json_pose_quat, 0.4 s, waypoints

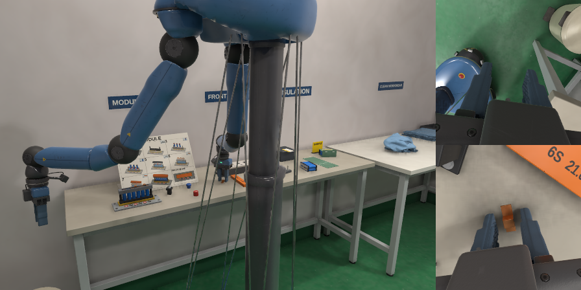R 287 -482 18, 0 0 -100, -100 -5 0, 30. L 551 415 132, -6 10 -99, 91 -39 -9, 40. Base. Camera -446 994 645, 45 -86 -25, -89 -46 -1
{"right": {"position": [0.287, -0.482, 0.018], "rotation": [0.001, 0.726, -0.688, 0.002], "gripper": 0.030}, "left": {"position": [0.551, 0.415, 0.132], "rotation": [0.059, -0.835, -0.548, -0.005], "gripper": 0.040}, "base": [0.000, 0.000, 0.000]}

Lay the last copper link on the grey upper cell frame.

{"right": {"rotation": [0.002, 0.725, -0.689, 0.001], "gripper": 0.009}}
